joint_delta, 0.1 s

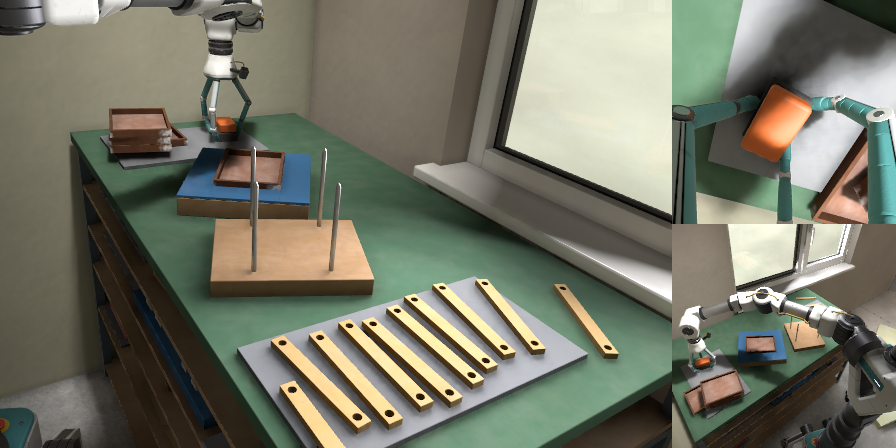R joints 95 49 -115 46 -73 74 71, 662 -476 822, 0 0 -100, -23 97 0, 64, tips 0 -39 200, 32 20 200, -32 20 200. Torso joints 322. Base. Camera -809 -496 1290, 88 -18 -44, -16 -98 8

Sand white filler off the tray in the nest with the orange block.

R500500500500500500500491t500507498i493494497m507494497 B500500500
